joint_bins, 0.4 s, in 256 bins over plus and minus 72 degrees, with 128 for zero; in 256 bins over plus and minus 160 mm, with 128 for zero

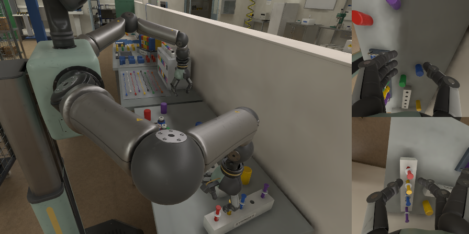R joints 119 78 -128 113 -76 7 24, 415 -420 151, -2 10 -99, -18 98 11, 32, tips 0 -26 145, 23 103 129, 0 24 146, -23 103 129. L joints 115 33 -129 79 -69 25 -54, 621 297 220, 1 0 -100, 99 -13 0, 56, tips 0 38 145, 23 -36 147, 0 -36 147, -23 -36 147. Torso joints 822. Base. Camera 84 -775 721, 37 79 -49, 91 -41 2

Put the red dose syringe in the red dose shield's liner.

125 127 127 127 131 127 128 58 128 129 128 128 128 128 128 126 127 128 128 128 128 128 128 128 128 128 128 112 128 128 128 128 128 128 128 128 128 128 128 128 128 128 128 128
